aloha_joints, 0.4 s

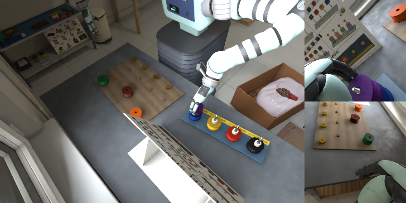R joints 40 94 -25 105 143 -94 12, 423 -366 901, -45 -3 -89, 64 69 -34, 81, tips 13 -10 103, 18 89 104, 3 90 105. L joints 104 108 -118 132 -153 49 -112, 444 383 829, 0 0 -100, -99 -15 0, 50, tips 13 -8 105, 20 -70 105, 5 -70 105. Torso joints 161. Base. Camera 873 617 1500, -38 -47 -80, -72 70 -7
[1.819, 1.887, -2.061, 2.303, -2.670, 0.859, -1.957, 0.62, 0.013, -0.008, 0.105, 0.020, -0.070, 0.105, 0.005, -0.070, 0.105, 0.699, 1.641, -0.430, 1.827, 2.503, -1.633, 0.206, 1.00, 0.013, -0.010, 0.103, 0.018, 0.089, 0.104, 0.003, 0.090, 0.105, 0.161, 0.000, 0.000, 0.000]

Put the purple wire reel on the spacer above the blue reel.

[1.817, 1.885, -2.061, 2.303, -2.673, 0.858, -1.954, 0.70, 0.013, -0.004, 0.105, 0.021, -0.075, 0.105, 0.005, -0.074, 0.105, 0.699, 1.640, -0.430, 1.827, 2.503, -1.633, 0.206, 1.00, 0.013, -0.010, 0.103, 0.018, 0.089, 0.104, 0.003, 0.090, 0.105, 0.161, 0.000, 0.000, 0.000]
